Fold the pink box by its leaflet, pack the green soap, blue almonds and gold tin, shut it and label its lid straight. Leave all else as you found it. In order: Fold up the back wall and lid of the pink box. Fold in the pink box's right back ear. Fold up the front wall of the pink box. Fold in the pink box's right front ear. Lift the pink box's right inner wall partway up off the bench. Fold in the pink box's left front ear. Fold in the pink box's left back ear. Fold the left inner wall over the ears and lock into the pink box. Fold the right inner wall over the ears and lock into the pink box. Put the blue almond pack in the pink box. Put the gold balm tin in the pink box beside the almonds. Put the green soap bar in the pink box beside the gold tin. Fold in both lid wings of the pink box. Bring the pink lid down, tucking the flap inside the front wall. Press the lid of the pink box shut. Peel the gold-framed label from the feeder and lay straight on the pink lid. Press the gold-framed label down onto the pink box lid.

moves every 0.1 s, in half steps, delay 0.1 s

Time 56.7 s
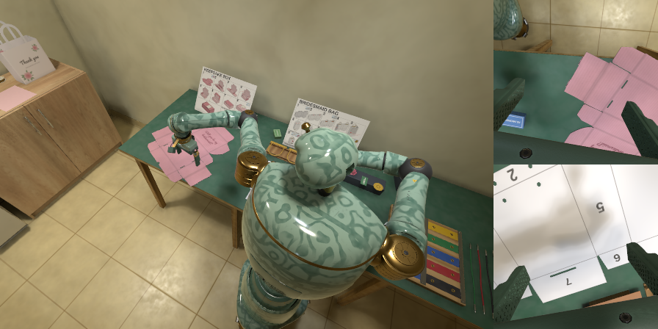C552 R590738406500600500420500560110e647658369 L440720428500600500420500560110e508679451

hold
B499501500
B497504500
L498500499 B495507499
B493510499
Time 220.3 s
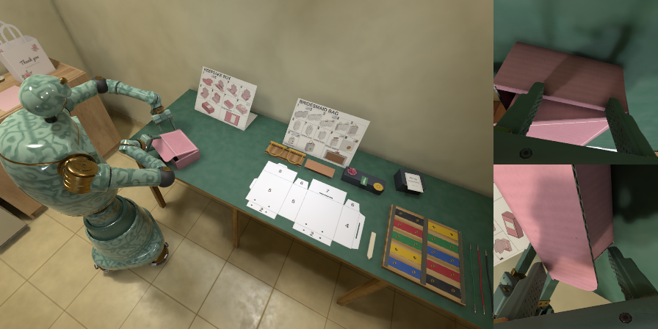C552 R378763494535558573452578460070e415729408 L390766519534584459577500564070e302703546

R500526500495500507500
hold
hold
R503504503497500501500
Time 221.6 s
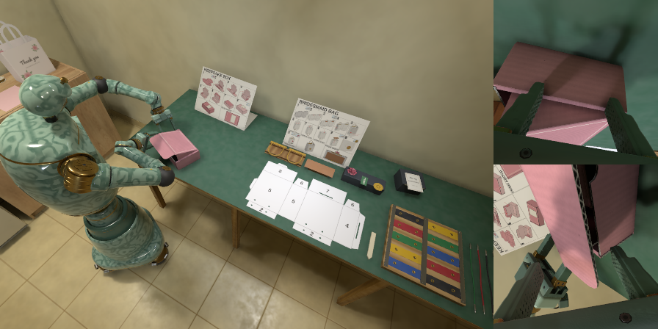C552 R378753494542545579463588470076e415729409 L390766519535584459577500564070e302703546

R516424513516500483500e509478510
R515438510512500485500e507480509
R510458506509500488500e506486507
R505480504
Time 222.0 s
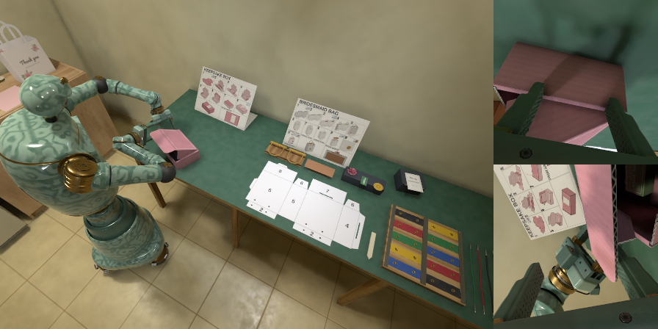C552 R382738496546531583475594479076e417725412 L390766519535584459577500564070e302703546

hold
R502500501
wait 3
R502502501
R504504501
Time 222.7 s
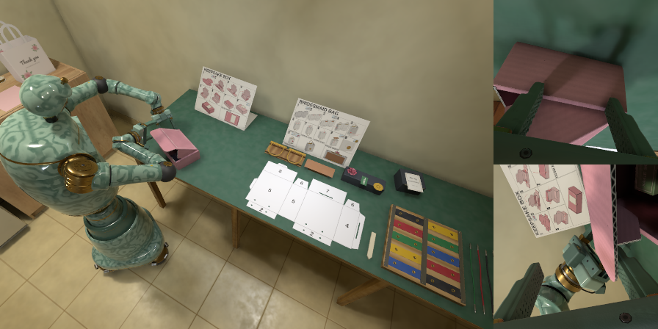C552 R382736496547529583476595480076e417724412 L390766519535584459577500564070e302703546

hold
hold
R499500502
hold
R500502500501500498479
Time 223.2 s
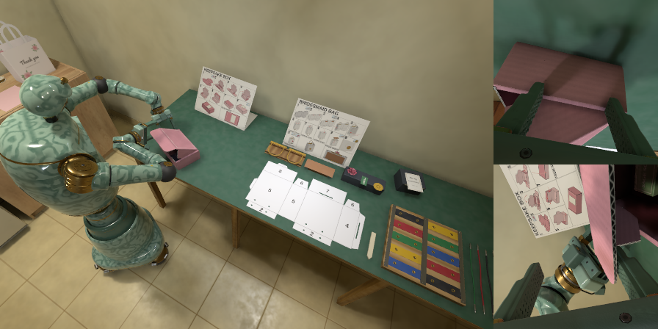C552 R382736497547529583476595480076e417724412 L390766519535584459577500564070e302703546

R500504500503500497500
R499504502504500495460
R499504502504500495460
R499504502503500497460
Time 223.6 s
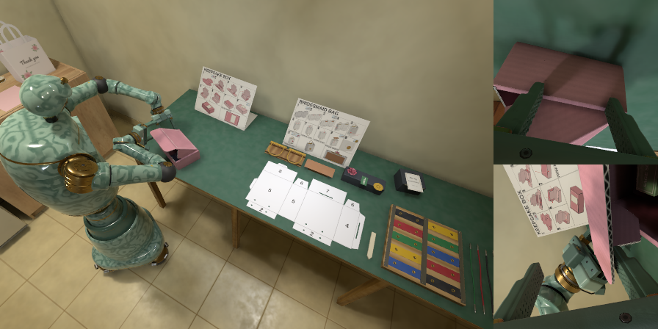C552 R382737497547527584478596482076e417724412 L390766519535584459577500564070e302703546

R497504501503500497500
R500504500503500497461
hold
R502500501
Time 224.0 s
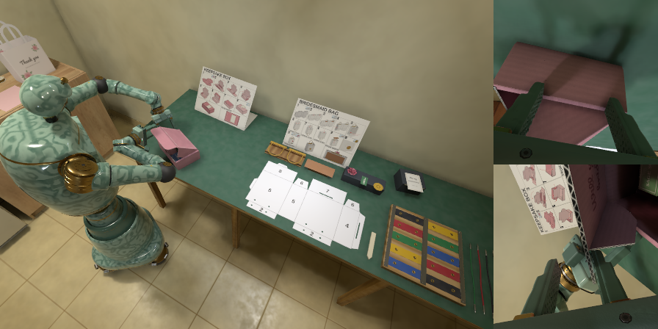C552 R381738497548523585481597484025e417725412 L390766519535584459577500564070e302703546

hold
R500500500500500500486
hold
hold
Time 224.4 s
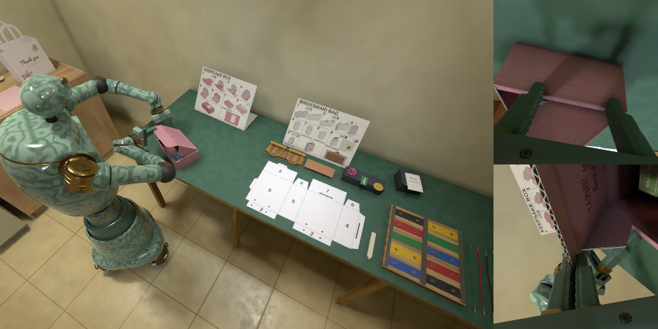C552 R382738497548523585481597484003e417725412 L390766519535584459577500564070e302703546

hold
R501500503505500493500
R501504503513500484500
R502506501520500478500
R503508503520500476500
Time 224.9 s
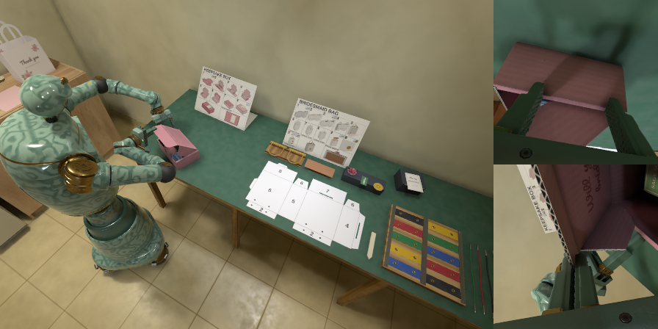C552 R382738497549519585485598487002e416725412 L390766519535584459577500564070e302703546

R505508504520500476500e494500509
R505508504520500476500e494500510
R505508504520500476500e492504510
R505508504520500476500
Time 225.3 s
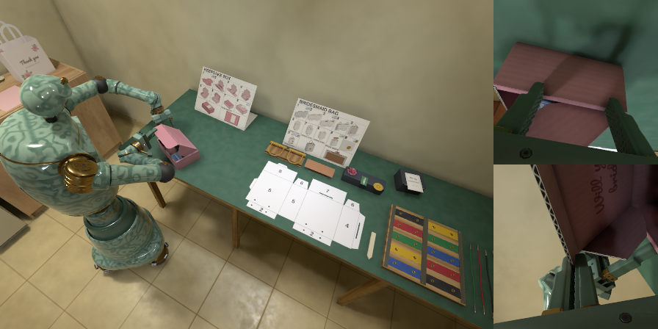C552 R382740497550492586506600505002e415726414 L390766519535584459577500564070e302703546

R507508505520500476500
R506508507520500476500
R506508507520500476500
R508508507520500476500
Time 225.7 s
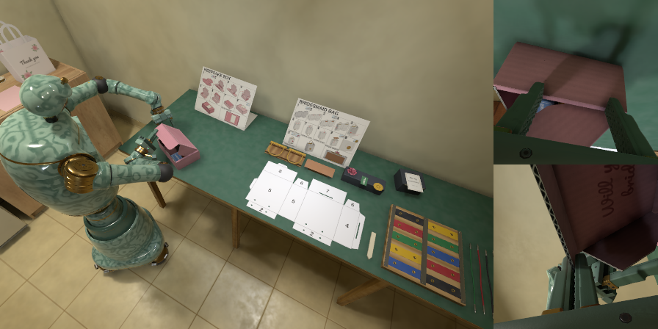C552 R383742498547472584523595519002e412729415 L390766519535584459577500564070e302703546

R508510507511500487510
R507512505496500505507
R506514507484500517505e507492499
R508514507480500522500e510488497
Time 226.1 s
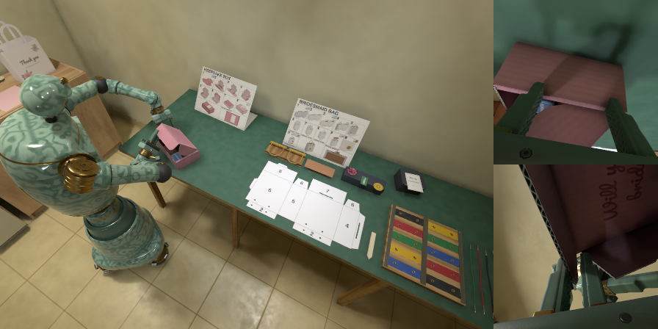C552 R384744499542459581534590528008e410731416 L390766519535584459577500564070e302703546

R509516506480500522503e510490496
R509518506480502522500e510494496
R509518506480502522503e509494495
R509518506480500522500
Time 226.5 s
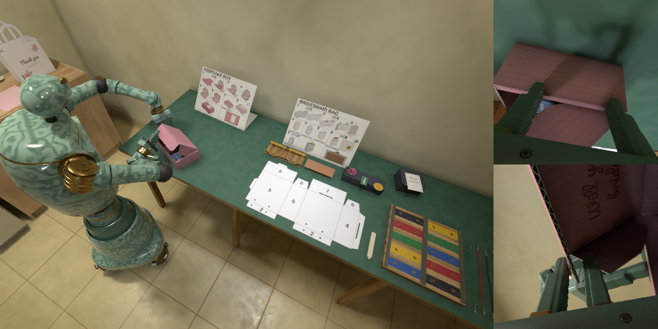C552 R385746500548476585519597516017e412729415 L390766519535584459577500564070e302703546

R509516506480500524500
R509514506479500526500
R507512505476500527505
R506514502474500528500e515482495
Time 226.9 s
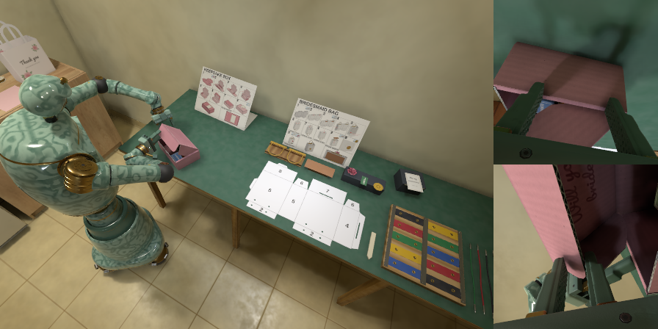C552 R385749500550496586503600503022e414727414 L390766519535584459577500564070e302703546

R504510501480500524500e512484498
hold
R504504501496500505500
hold
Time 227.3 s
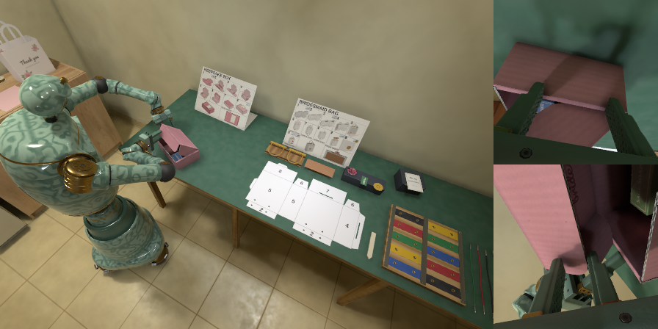C552 R386750500549514586489599491026e416725413 L390766519535584459577500564070e302703546

hold
R502510501485500516508
R499516497475500531522
R492524493471500536500e511488494
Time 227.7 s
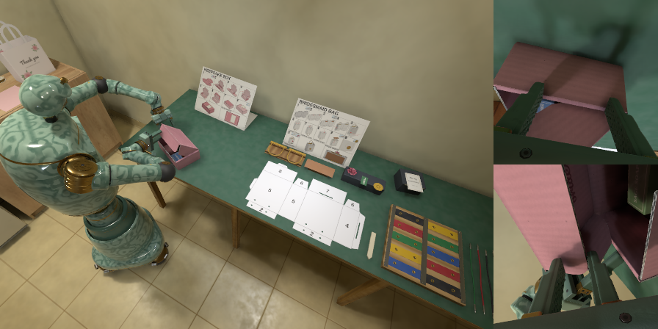C552 R385750500549516586487599489027e416724413 L390766519535584459577500564070e302703546

R487530489468500537514e510488497
R487528489469500535500e508490497
R487526489473500530509e508492497
R487528489480500524500
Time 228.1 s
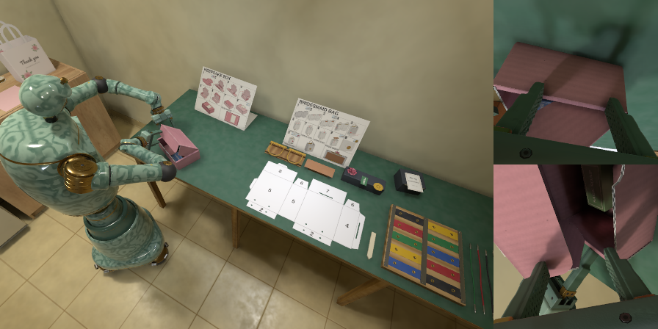C552 R383755498541545579463588470063e418722412 L390766519535584459577500564070e302703546

R489534489484500519500
R492536493489500513500
R494538493493500508500
R494538493495500507500
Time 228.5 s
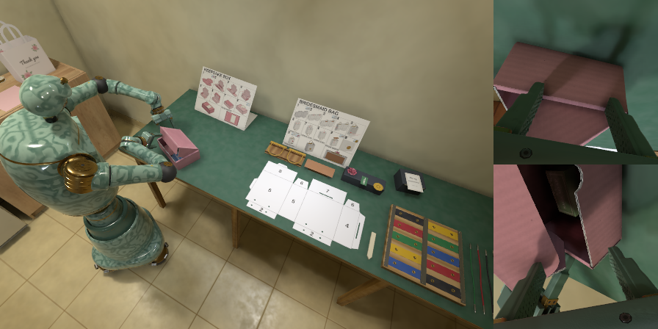C552 R380761496533561572450576459072e418723411 L390766519535584459577500564070e302703546

R494536493495500507500
R494536493
R494532493494500504500e498504499
R497520497
